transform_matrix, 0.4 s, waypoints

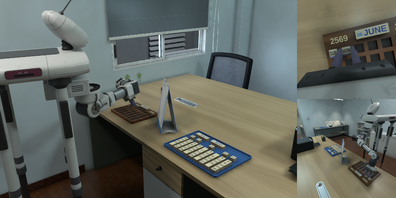R 665 588 785, 45 11 -88, 25 -97 0, 25. Base. Camera 64 -1351 1558, 33 88 -34, 93 -36 -3
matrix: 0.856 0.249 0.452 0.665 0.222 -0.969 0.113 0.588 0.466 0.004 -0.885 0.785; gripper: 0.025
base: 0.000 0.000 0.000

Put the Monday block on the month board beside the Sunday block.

matrix: 0.856 0.249 0.452 0.664 0.222 -0.969 0.112 0.588 0.466 0.004 -0.885 0.789; gripper: 0.040
